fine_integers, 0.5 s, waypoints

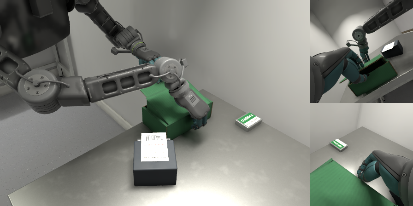R 690 42 59, -6 28 -96, 97 -20 -12, 0, tips 14 43 123, 22 52 126, 4 51 125, -12 51 122. L 494 110 123, 53 -24 -82, -75 32 -58, 27, tips 15 -26 124, 21 -68 126, 4 -69 126, -12 -68 122. Camera 882 -613 630, -38 70 -60, 88 48 0
68975,4159,5949,-22398,-18026,-1980,0,1441,4252,12307,2211,5161,12559,421,5058,12453,-1220,5062,12182,49372,10974,12324,-14913,22726,-7307,2737,1536,-2606,12411,2104,-6821,12551,425,-6865,12560,-1204,-6790,12161

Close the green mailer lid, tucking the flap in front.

69045,4076,5991,-22411,-18026,-1991,0,1475,4477,12230,2145,4849,12477,456,5021,12433,-1221,5056,12183,48631,11457,5924,-13938,21154,-9400,1808,1536,-3297,12313,2103,-6377,12455,404,-6598,12477,-1204,-6194,12161
